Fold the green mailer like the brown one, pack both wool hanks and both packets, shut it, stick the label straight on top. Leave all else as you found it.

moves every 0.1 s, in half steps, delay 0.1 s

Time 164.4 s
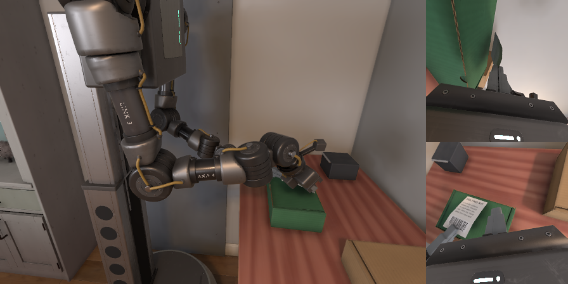C522 R570593394563572529537505407000e461566368 L555598414588516455516401497000e444566479

R528516576 L488546501501498510500
R526522572 L492532503
R523528564 L496514500500500502500
R518538547
R512544529
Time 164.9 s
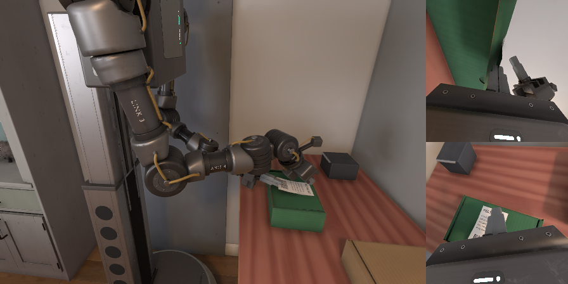C522 R576599409563572529537505407000e467565371 L553604415587520455520402497000e444566478

R507540513
R504528506
R500522502
R498520502
hold
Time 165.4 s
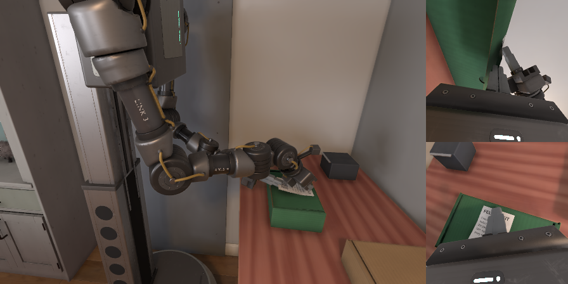C522 R577605411564571529536505407000e468564371 L553604415587520455520402496000e444566478

R500512500
hold
hold
L500500500498500500510
hold
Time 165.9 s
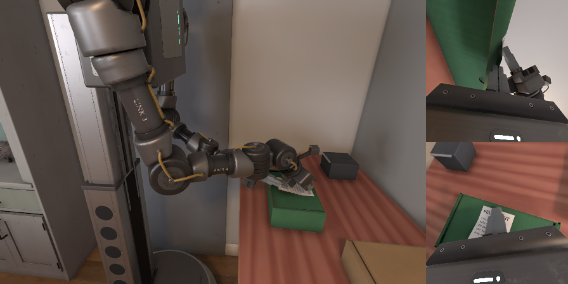C522 R577605411564571529536505407000e468564371 L553604415587520456520402496006e444566478

hold
hold
L494502502
L471500510500502504500
L449498520500502506500
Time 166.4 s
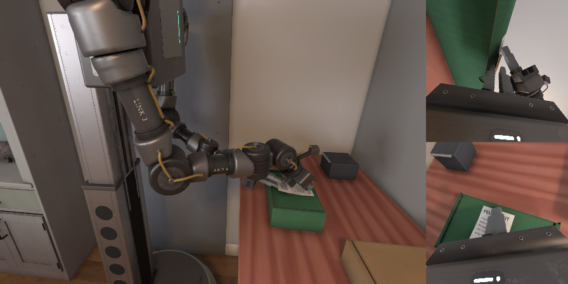C522 R577605411564571529536505407000e468564371 L552604415587520455521402497010e442566479

L440498523500502506500
L449500520500502504500
L469510513
L487522507
L500540500
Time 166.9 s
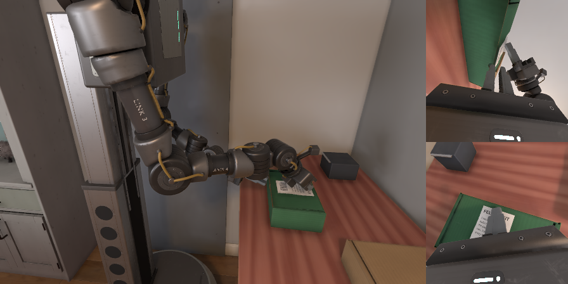C522 R577605411564571529536505407000e468564371 L541605419586523454524403496010e433565484

L506552500
L510544497
R496512500 L514526499
R480514504 L512510497
R460514507
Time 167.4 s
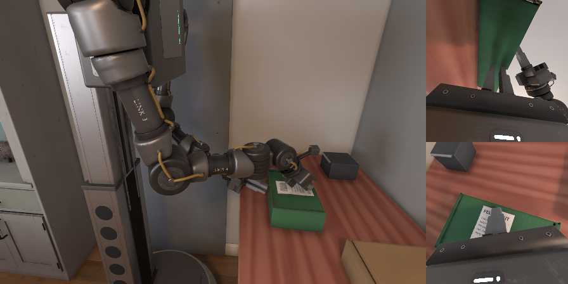C522 R576605411565571529536505407000e467565371 L543613419586523454523403496010e438566483

R441514511
R433516511 L504500500
R433516511
R435516511
R435516511
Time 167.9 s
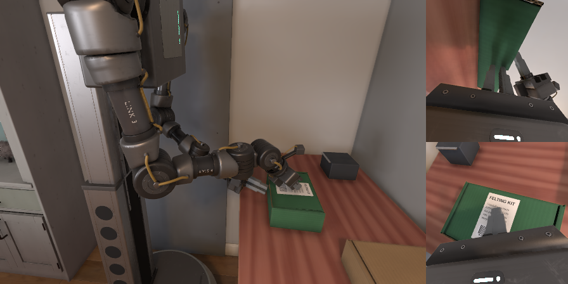C522 R564606413566570528536504407000e456567370 L542613419586523454524403496010e438566483

R433516511
R431516512
R435510509 L504496498
R448484500 L486478501
R465456491 L470460504
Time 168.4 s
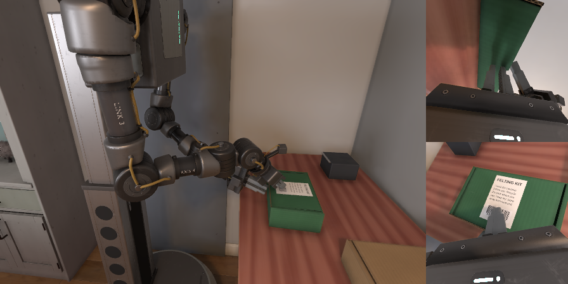C522 R552606415565571528536504407000e445568369 L542613419586523454524403496009e437565483

R485452489 L472462504
L482482503
hold
hold
hold
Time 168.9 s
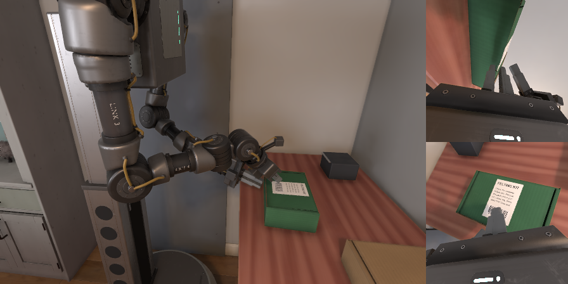C522 R551600414563572529536505407000e444568368 L538608420586523454524403496010e432564485

hold
hold
L496500498
R500500500
hold
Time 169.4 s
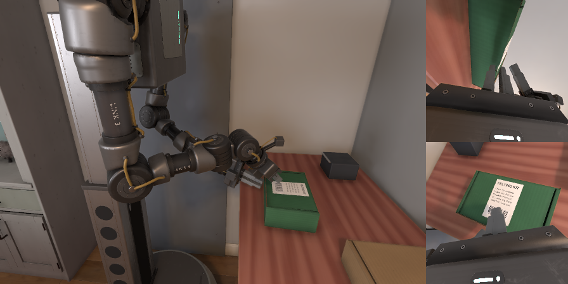C522 R550600414563572529537505407000e444567368 L538608419586523454524403496010e431564485

hold
hold
R481490467496506504540 L487478537500502502540e472492526
R465478435493514507540 L474456572500502502540e451486562
R451470414491518509540 L464440601502504504540e439480591
R447468414493520509540 L462438601500504502540
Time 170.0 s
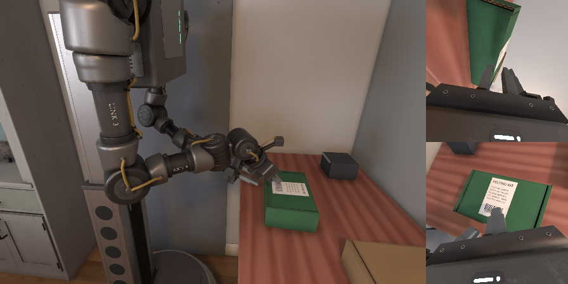C522 R547597406563574523531503405012e440567363 L535603428585524453525403496036e424562494

R451470416493520509540 L466440599500504504527
R457472417493518509536e503498444 L469446591
R464478429493514509500e517500467 L481462564500502502500
R471484442494512506500e526502496 L490482531
R476488454494510504500e532502528
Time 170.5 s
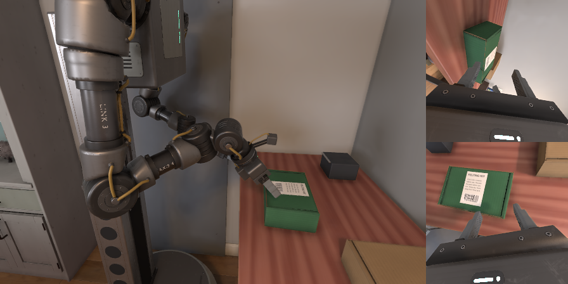C522 R536590388560579511518500402069e440567354 L528591447583527451527404494070e416557511

R481486459494510504500e519504591 L500500500
R481492465496508504500e499496635
R484500481496506504500e491494611
R491506493e494496555
hold
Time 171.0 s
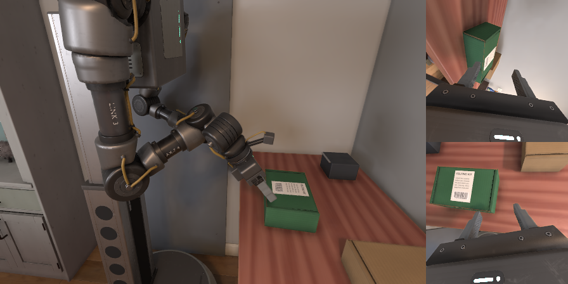C522 R531588381558581505513497401069e440567373 L528591448583526451527404495070e416557511

hold
hold
hold
hold
L500500504
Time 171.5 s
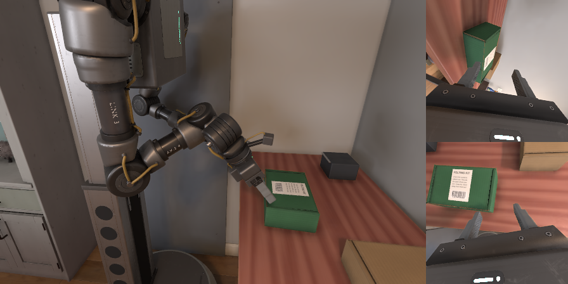C522 R532588381558581505512497401069e441567373 L528591448583526451527404494070e416557511

hold
L502500500
hold
hold
hold
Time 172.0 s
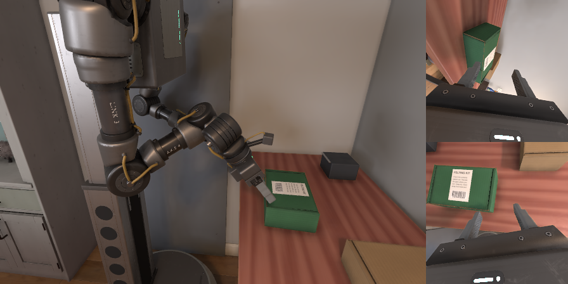C522 R532588380558581505512497401069e441567373 L528591448583526451527404495070e416557511

hold
hold
hold
hold
hold
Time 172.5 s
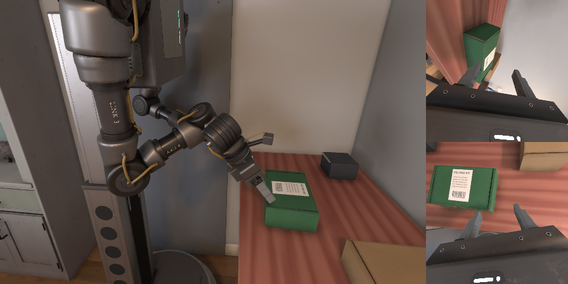C522 R532588381558581505512497401069e441567373 L528591448583526451527404495070e416557511

hold
hold
hold
hold
hold
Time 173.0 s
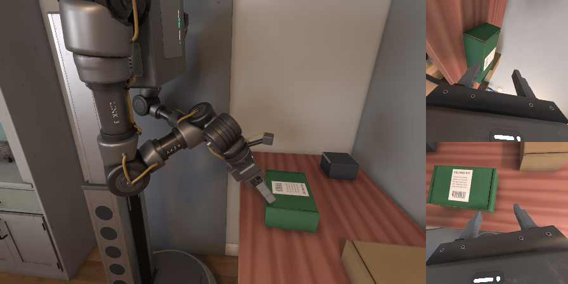C522 R532588381558581505512497401069e441567373 L528591448583526451527404495070e416557511

done
